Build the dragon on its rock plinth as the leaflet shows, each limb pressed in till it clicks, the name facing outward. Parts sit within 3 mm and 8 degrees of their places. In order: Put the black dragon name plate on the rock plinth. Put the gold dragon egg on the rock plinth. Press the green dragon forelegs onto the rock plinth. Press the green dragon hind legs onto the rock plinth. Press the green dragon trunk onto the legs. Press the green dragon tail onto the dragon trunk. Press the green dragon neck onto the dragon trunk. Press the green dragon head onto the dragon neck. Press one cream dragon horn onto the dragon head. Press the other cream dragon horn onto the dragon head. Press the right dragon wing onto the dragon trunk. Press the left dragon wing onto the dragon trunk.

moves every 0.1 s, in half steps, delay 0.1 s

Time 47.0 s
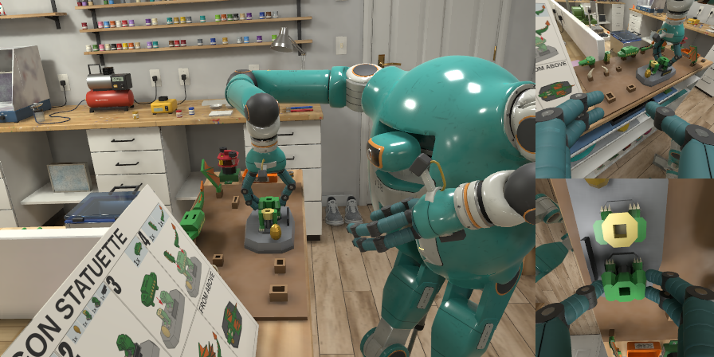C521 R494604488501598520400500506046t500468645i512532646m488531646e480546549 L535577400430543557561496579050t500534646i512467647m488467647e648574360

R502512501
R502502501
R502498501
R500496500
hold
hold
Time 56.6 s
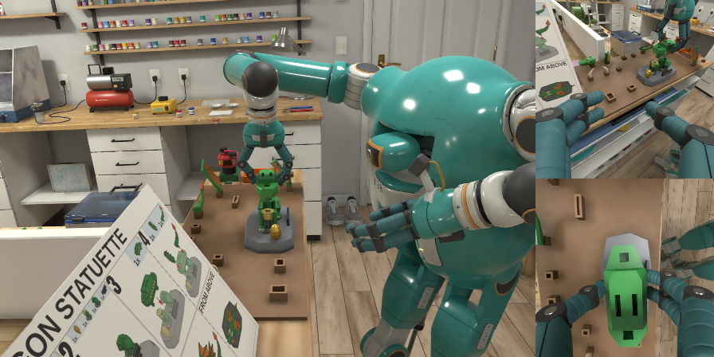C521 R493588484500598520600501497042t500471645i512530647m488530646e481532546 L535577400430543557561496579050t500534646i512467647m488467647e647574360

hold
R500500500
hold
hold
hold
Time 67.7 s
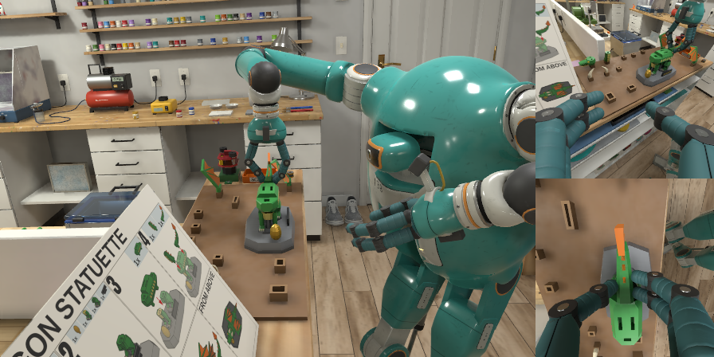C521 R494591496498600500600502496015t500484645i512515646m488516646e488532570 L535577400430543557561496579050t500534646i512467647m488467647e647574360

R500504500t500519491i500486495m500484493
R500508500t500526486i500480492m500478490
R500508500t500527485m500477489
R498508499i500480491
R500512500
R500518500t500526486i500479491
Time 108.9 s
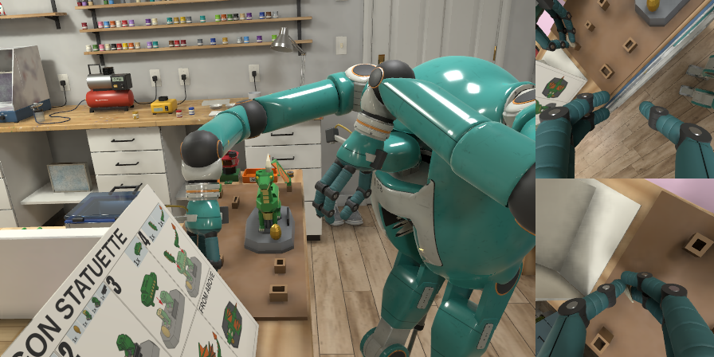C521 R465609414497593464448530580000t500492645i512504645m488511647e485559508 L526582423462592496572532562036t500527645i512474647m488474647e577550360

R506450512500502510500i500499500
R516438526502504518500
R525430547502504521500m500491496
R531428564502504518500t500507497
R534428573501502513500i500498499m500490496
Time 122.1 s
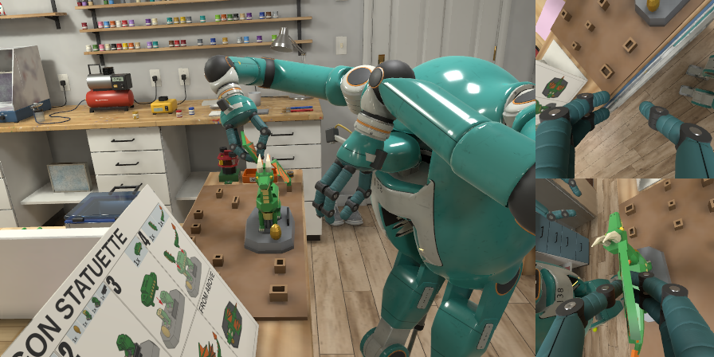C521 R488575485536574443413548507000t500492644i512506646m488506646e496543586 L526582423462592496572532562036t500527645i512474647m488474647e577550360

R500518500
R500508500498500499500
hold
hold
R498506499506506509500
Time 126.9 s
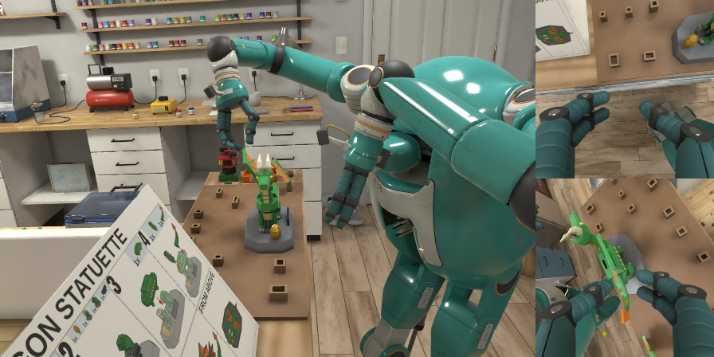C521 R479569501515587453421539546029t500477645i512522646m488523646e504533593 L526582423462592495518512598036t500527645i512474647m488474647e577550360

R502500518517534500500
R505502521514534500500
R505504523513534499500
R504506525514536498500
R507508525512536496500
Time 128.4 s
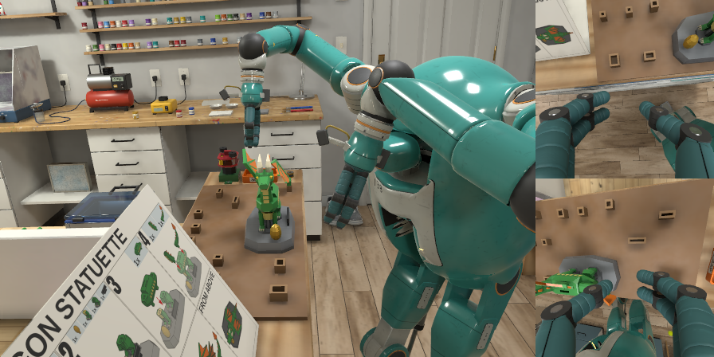C521 R484576523491597478510523597029t500477645i512522646m488523646e523519602 L526582423462592496518512598036t500527645i512474647m488474647e577550360

R508514530501536491500
R508514530500536490500e529488508
R509512529499536487500
R509512529499536487500
R508514530500536486500 L500500500
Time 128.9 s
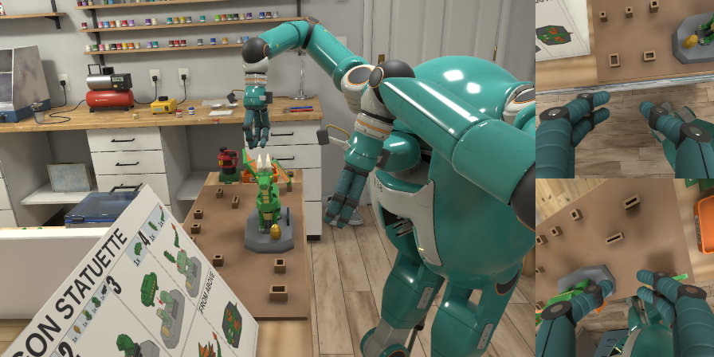C521 R486579531494598480541521589029t500477645i512522646m488523646e530516604 L526582423462592495518512598036t500527645i512474647m488474647e577549360

R508514527499534484500
R506512526499534484500
R508512527499534484500
R506512526498532482500
R507514525499532480500
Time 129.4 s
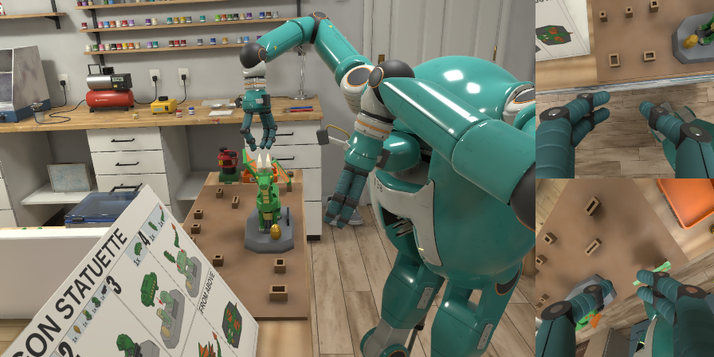C521 R488583538502598480570514570029t500477645i512522646m488523646e536513605 L526582423462592496518512598036t500527645i512474647m488474647e577549360

R508514523499532480500
R507512522499532480500
R506512519501530478500
R506512519501530478500
R506512516500530476500
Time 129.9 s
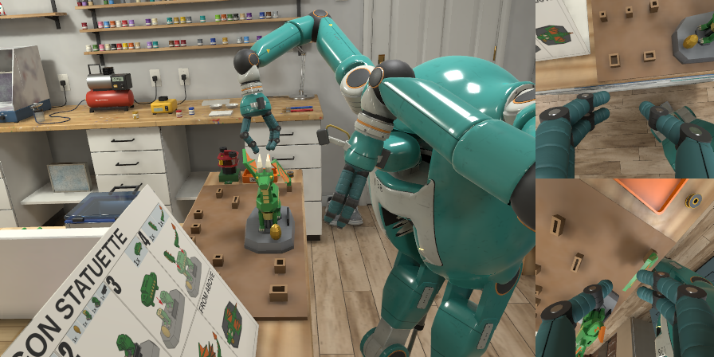C521 R490586544514596476588498547029t500477645i512522646m488523646e537511604 L526582423462592495518512598036t500527645i512474647m488474647e577549360

R506512516501528474500
R505512513501526474500
R505512513501528474500
R506512512504526473500
R506514509504524473500
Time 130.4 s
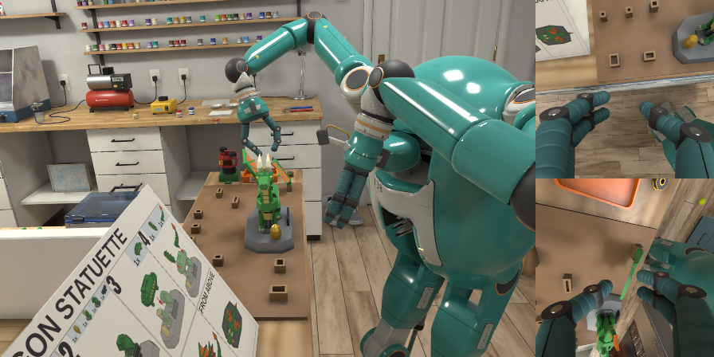C521 R493590549532590471594473519029t500477645i512522646m488523646e533513604 L526582423462592495518512598036t500527645i512474647m488474647e577549360

R507514505502524472500
R508514503504524471500
R507516500505524469500
R510520497504522471500
R518530488501514481500
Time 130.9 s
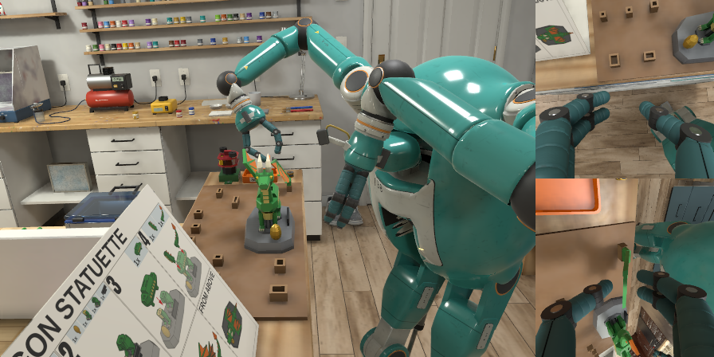C521 R495594549548580464585448498029t500477645i512522646m488523646e526518603 L526582423462592495518512598036t500527645i512474647m488474647e577549360

R524538483501506491500
R519528487
R509512494
hold
hold
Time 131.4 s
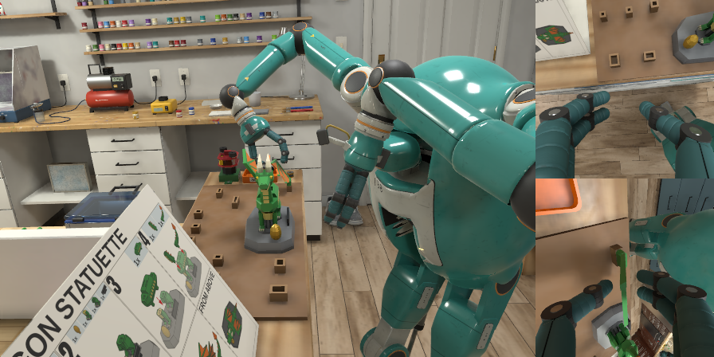C521 R499600546550578463583445495029t500477645i512522646m488523646e525519603 L526582423462592495518512598036t500527645i512474647m488474647e577549360

R500500500
hold
R501502498t500504500i500496500m500496500
R510518493t500505500
R520532485i500495500m500496500
R520532485t500505500i500495500m500496500
R518526488t500505500i500496500m500496500
R510516493t500505500i500495500m500496500
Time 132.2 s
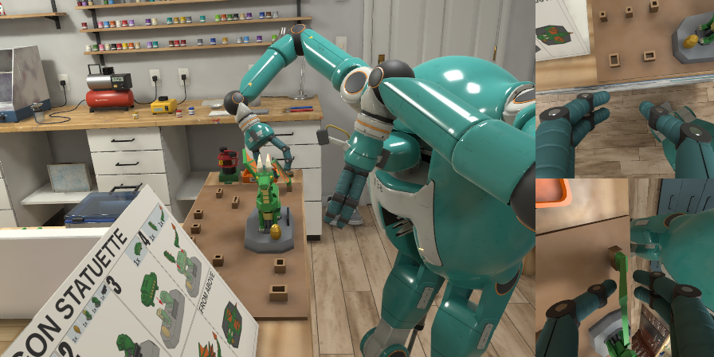C521 R502606543550578463583445495017t500483645i512516646m488517646e523521603 L526582423462592495518512598036t500527645i512474647m488474647e577549360

R504504498t500505500i500495500m500496500
Rt500505500i500495500m500496500
Rt500505500i500495500m500496500
Rt500505500i500495500m500496500
Rt500505500i500495500m500496500
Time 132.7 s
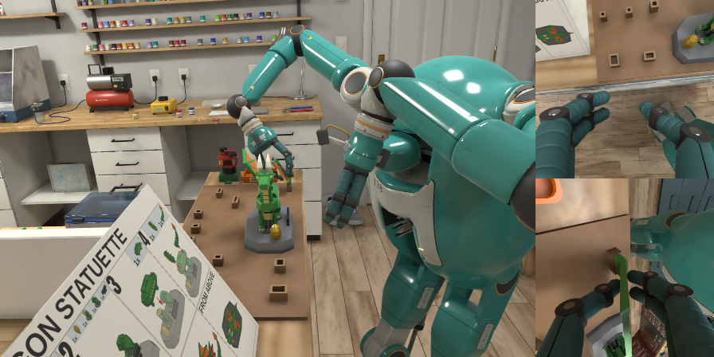C521 R503607543550578463583445495004t500490645i512510647m488512646e523521603 L526582423462592495518512598036t500527645i512474647m488474647e577549360

Rt500499500i500499500m500495500
Ri500500499m500498500
Rt500512495i500491496m500493497
Rt500523488i500483492m500486493
R500498500t500530481i500477488m500480489
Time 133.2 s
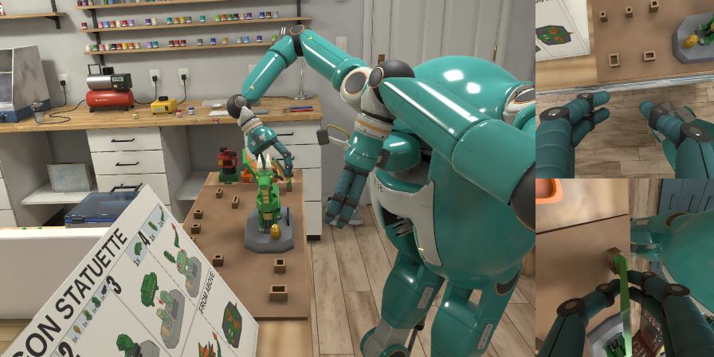C521 R503607543550578463583445495000t500491646i512508646m488508647e523521603 L526582423462592495518512598036t500527645i512474647m488474647e577549360

R500486500t500527482
R498472499500500503500t500527483
R498458499496492512500
R501448498493484520500e540470506
R502446497491480526500
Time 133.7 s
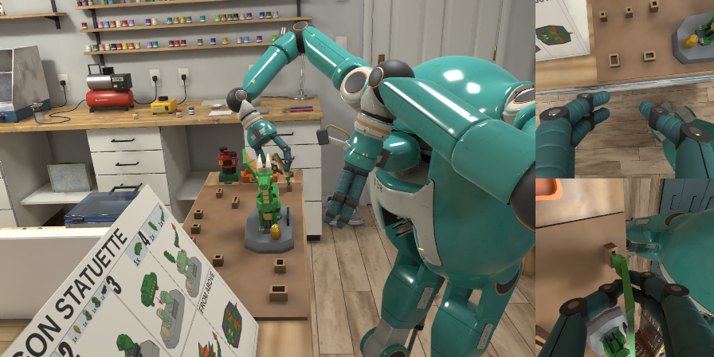C521 R503601543548580464585448498000t500494645i512508646m488508646e526518603 L526582423462592495518512598036t500527645i512474647m488474647e577549360

R500450493492476529500
R500456490493476527500
R501460488493476527500
R499464487494474525500
R500466486494474525500
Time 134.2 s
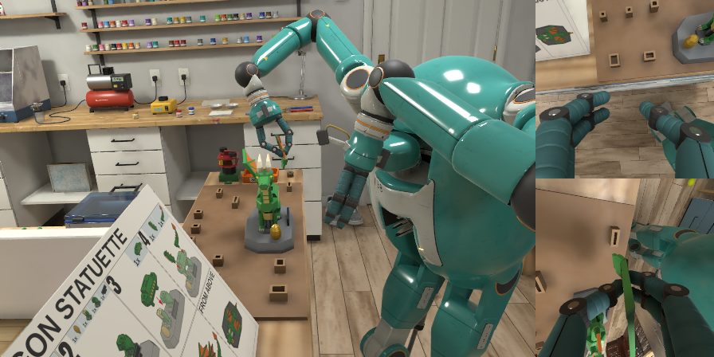C521 R503588541533588467594472520000t500494645i512508646m488508646e537511604 L526582423462592495518512598036t500527645i512474647m488474647e577549360

R500470483496474527500
R501470481497472525500
R499472480498472523500
R499476480500472524500
R501478478500472524500
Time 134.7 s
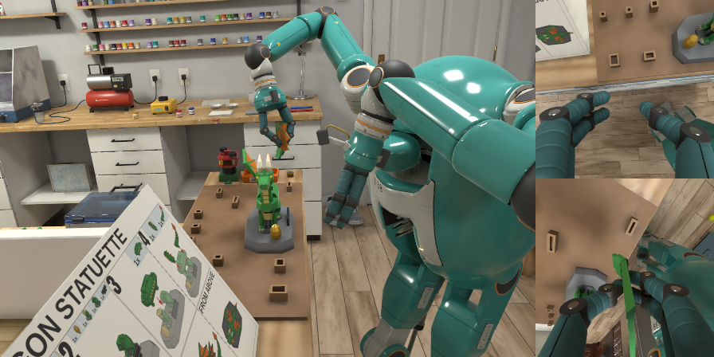C521 R503580536520594471590495544000t500494645i512508646m488508646e542509605 L526582423462592495518512598036t500527645i512474647m488474647e577549360

R500478476501470523500
R499478474501470523500
R500480473504470522500
R500482473504470522500
R500484473505470521500
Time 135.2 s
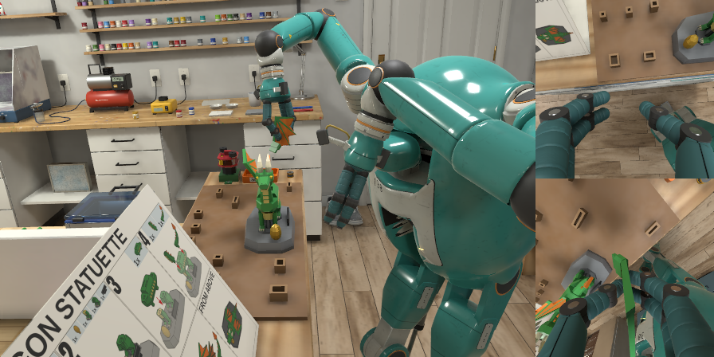C521 R502574529505597477573512567000t500494645i512508646m488508646e540511605 L526582423462592495518512598036t500527645i512474647m488474647e577549360

R500486473506470519500
R500486473508470520500
R499488470508470520500
R499488470509468519500
R499488470510468517500
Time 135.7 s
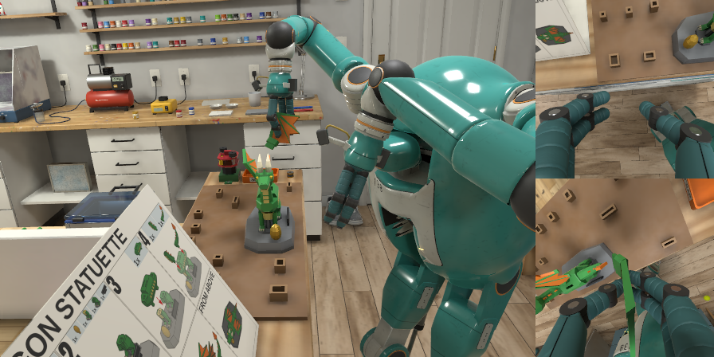C521 R502570522492598483548519586000t500494645i512508646m488508646e527516603 L526582423462592495518512598036t500527645i512474647m488474647e577549360

R498490469510468517500t500526484i500477488m500479489
R498492469513470516500e407544444
R499492467514470515500
R499492467514468515500
R500494468515468513500
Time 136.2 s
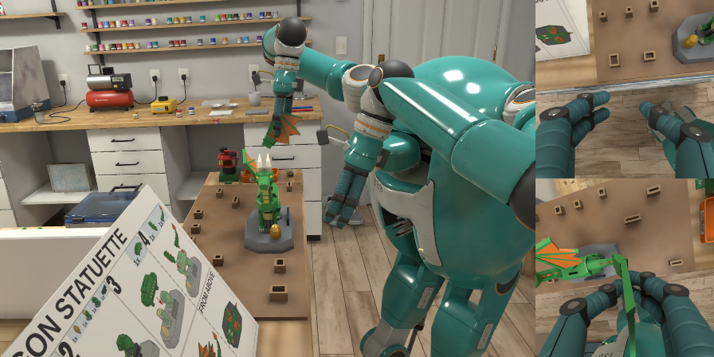C521 R501567513481598490518513598000t500494645i512507646m488508646e503528591 L526582423462592495518512598036t500527645i512474647m488474647e577550360

R499496470516468512500e446510425
R498496469518470513500e460488435
R500498468519470511500e471474440
R500498468517468510500e482468446
R499498470519468508500e487466449
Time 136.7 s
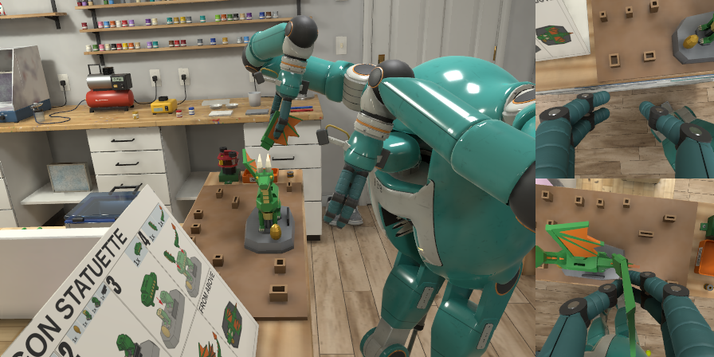C521 R501566505471596499488497599000t500494645i512507646m488508646e490528572 L526582423462592495518512598036t500527645i512474647m488474647e577549360

R499500470519470508500e488468448
R499502470520470507500e493466448
R498502472521470505500e499462450
R500502473521470505500e500464451
R500502473521470505500e503464451
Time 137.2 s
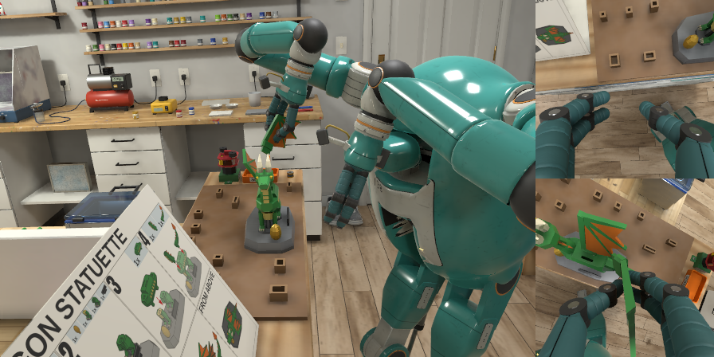C521 R500566497464593508461477589000t500494645i512507646m488508646e487518558 L526582423462592495518512598036t500527645i512474647m488474647e577549360

R500504473522470503500e508458454
R500506476523470502500e511458456
R500506476523472502500e512460455
R499508477524472500500e515464452
R501510478524472497500e512472455
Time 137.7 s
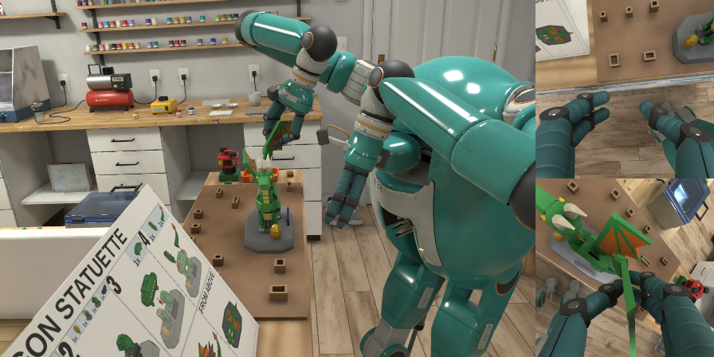C521 R500567490458589517439458568000t500494645i512507646m488508646e489508545 L526582423462592495518512598036t500527645i512474647m488474647e577550360

R499510480524472497500e514474456
R500512483526472499500e510482455
R500512483525474496500e513480458
R500516486526474494500e508490457
R499516487526474494500e504498459
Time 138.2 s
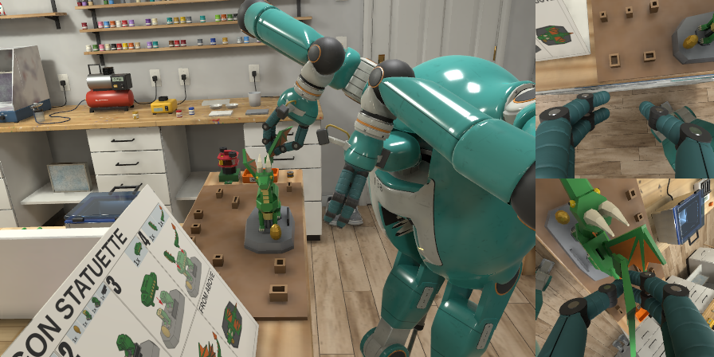C521 R500570484455585527424447538000t500494645i512507646m488508646e493501532 L526582423462592495518512598036t500527645i512474647m488474647e578549360

R499520492526474494500e507498459
R499520494525476493500e511494464
R501526496519482494500e503504468
R501526498510490497500 Le501496498
R500522500504496498500
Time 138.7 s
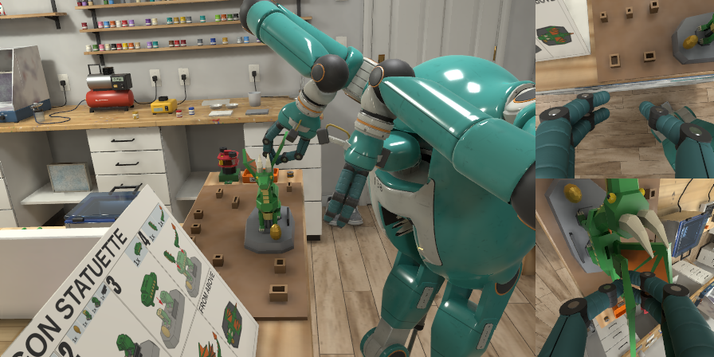C521 R500575482452580535416446508000t500494645i512507646m488508646e495500522 L526581423462592495518512598036t500527645i512474647m488474647e577549360

R500502500502498501500
hold
hold
Rt500525485m500479488
hold
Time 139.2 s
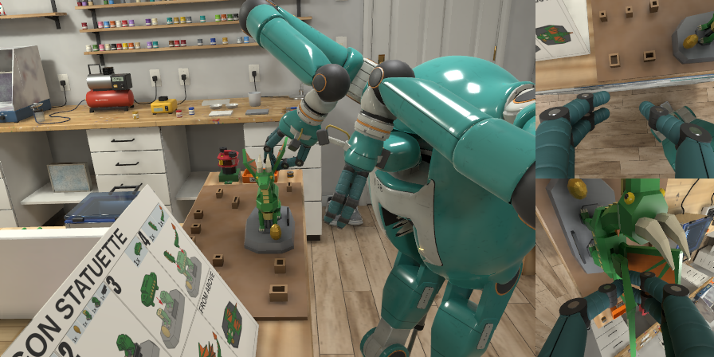C521 R500578482452580537415447505000t500494645i512507646m488508646e494502520 L526582423462592496518512598036t500527645i512474647m488474647e577549360

hold
R501502496500498510500
R503506492500498517500
R503508495501498513500
R501508498
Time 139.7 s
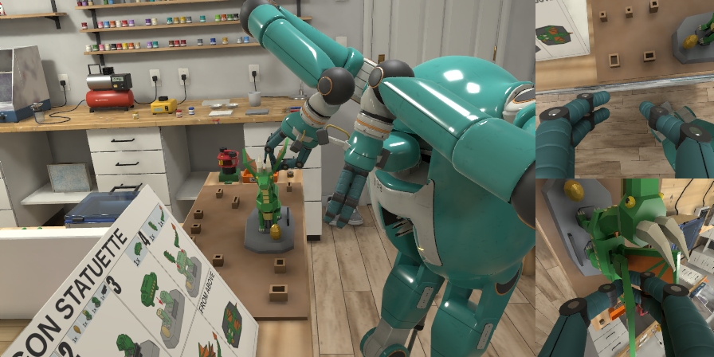C521 R500579482447576536419441504000t500494645i512507646m488508646e495501517 L526582423462592495518512598036t500527645i512474647m488474647e577549360

R499510502
R499512502
R500510500
R501506498
hold
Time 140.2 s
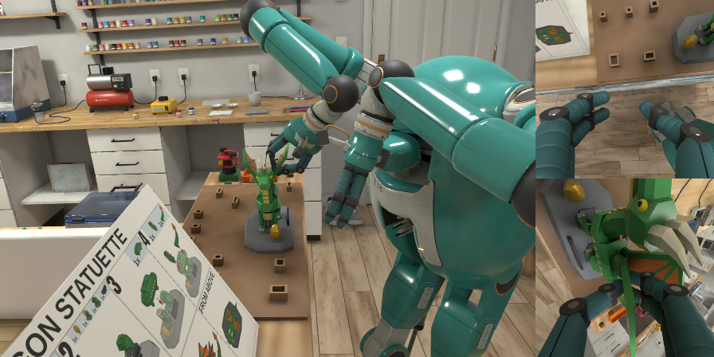C521 R500581481445575536420440504000t500494645i512507646m488508646e495503514 L526582423462592495518512598036t500527645i512474647m488474647e577549360

hold
hold
R500508500
R500516500498498499500
R500518500
R500514500
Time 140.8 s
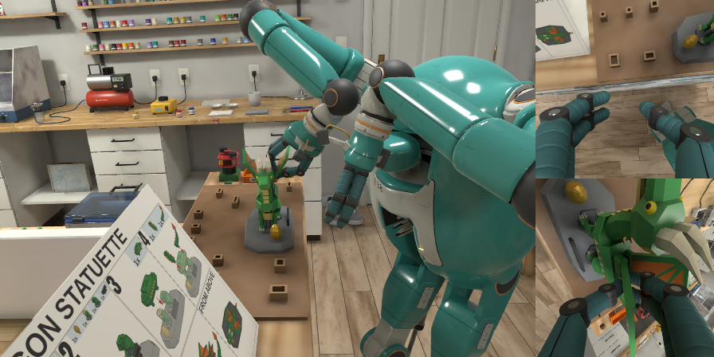C521 R500583481445575536420440504000t500494645i512507646m488508646e495504514 L526582423462592495518512598036t500527645i512474647m488474647e577549360

R500518500
R500520500t500524486i500475487m500478488
R498518499t500525483i500477488m500479489
hold
R497508500
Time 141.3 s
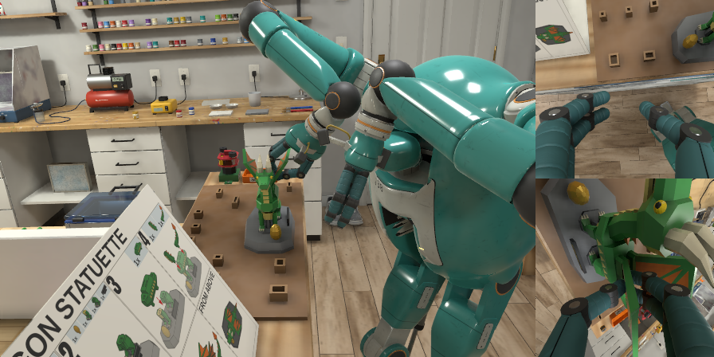C521 R500584481444575535421439504000t500496644i512509646m488510646e494505513 L526582423462592496518512598036t500527645i512474647m488474647e578549360

R497500500
R497496500
R498494499
hold
Ri500477489m500480491
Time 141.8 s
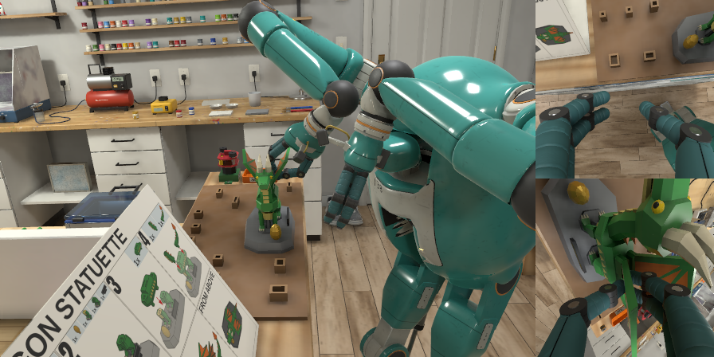C521 R500584481445576535420440503000t500495644i512509646m488509645e494504514 L526582423462592496518512598036t500527645i512474647m488474647e577549360

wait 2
R500498500t500520488i500483492m500485493
R500500500t500507497i500494498m500495498
Rt500499500i500501500m500501500
R503498500t500499500i500502500m500502500
R512482494t500498500i500503500m500503500
R522462483t500497499i500504499m500504499
R533444474497500500500t500486500i500512500m500512500e537452489
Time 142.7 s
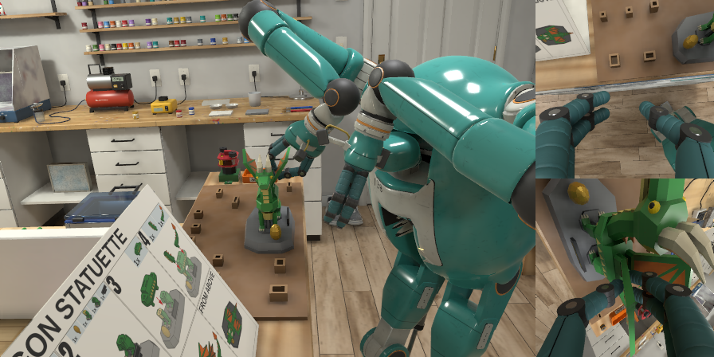C521 R501582481445576535420440504003t500491645i512510647m488511646e495503514 L526582423462592495518512598036t500527645i512474647m488474647e577549360

R537436472494500498500t500484500e547438496
R526444481484498491500t500489500i500509500m500508501e526452536
R507460493474496484500t500496500i500504500
R488472506470496484500
R475478511470496484500
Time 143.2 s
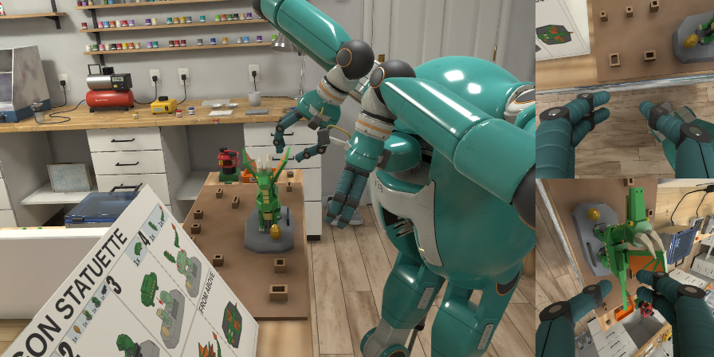C521 R508568475449582525417446509029t500476645i512522646m488522646e501492520 L526582423462592496518512598036t500527645i512474647m488474647e577549360

R464480516468496482500
R455480522468496482500
R445480530469496485500
R438482532470498486500
R439484530470498486500
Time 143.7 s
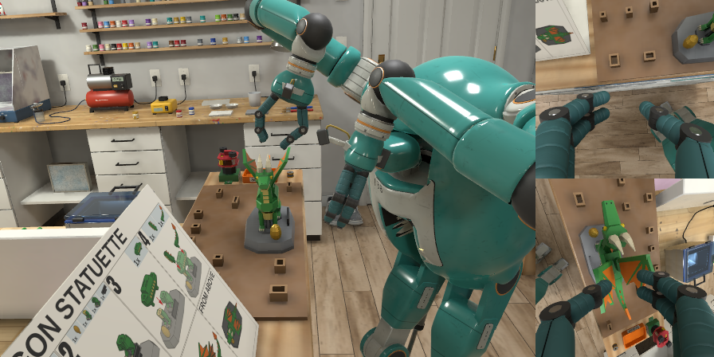C521 R497562480462592497409463519030t500476645i512523647m488522647e496499552 L526582423462592496518512598036t500527645i512474647m488474647e577549360

R447486526472498488500
R468490517482500494500
R489498505494500498500
R500500497
hold
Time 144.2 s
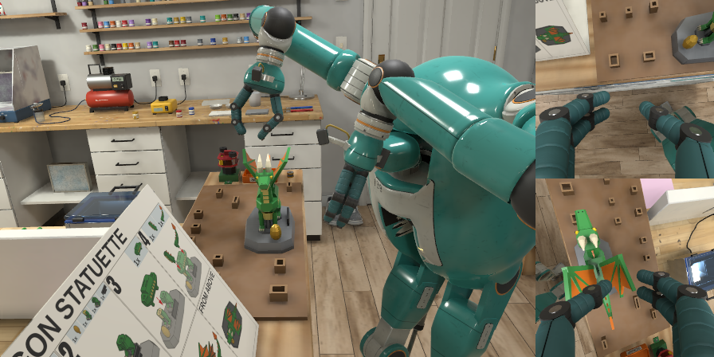C521 R487559486470593478406475524030t500476645i512523647m488522647e499508573 L526582423462592495518512598036t500527645i512474647m488474647e577549360

hold
hold
hold
hold
hold
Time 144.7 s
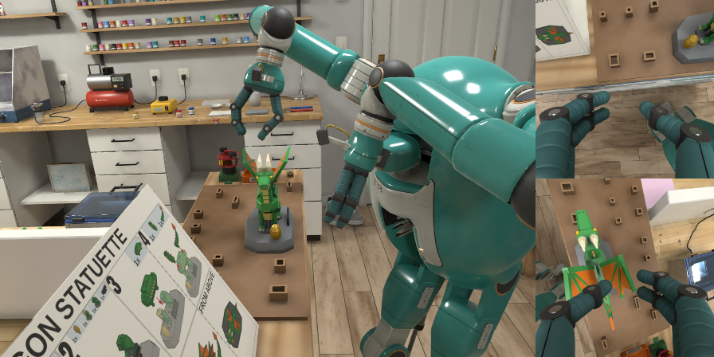C521 R487559486470593478406475524030t500476645i512523647m488522647e499508572 L526582423462592495518512598036t500527645i512474647m488474647e577549360

hold
hold
hold
hold
hold
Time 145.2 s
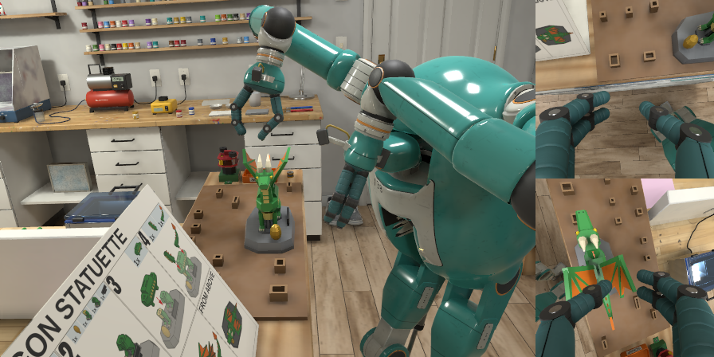C521 R487559486470593478406475524030t500476645i512523647m488522647e499508572 L526582423462592495518512598036t500527645i512474647m488474647e577549360

done
